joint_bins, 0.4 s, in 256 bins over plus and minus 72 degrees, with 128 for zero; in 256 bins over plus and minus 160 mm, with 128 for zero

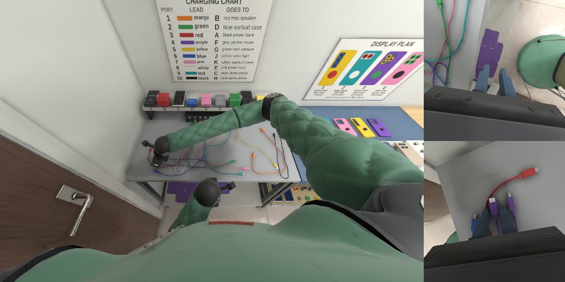R joints 66 15 -105 107 46 -53 31, 553 230 818, 14 45 -88, 96 -29 1, 21. L joints -13 11 -49 137 -9 -101 -51, 336 -60 845, 28 -18 -94, -95 10 -30, 21. Torso joints 802. Base. Head -9 54. Camera 131 -12 1551, 57 -10 -82, -16 -99 0

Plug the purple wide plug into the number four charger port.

128 128 128 128 128 128 128 1 128 128 128 128 128 128 128 49 128 128 128 128 128 128
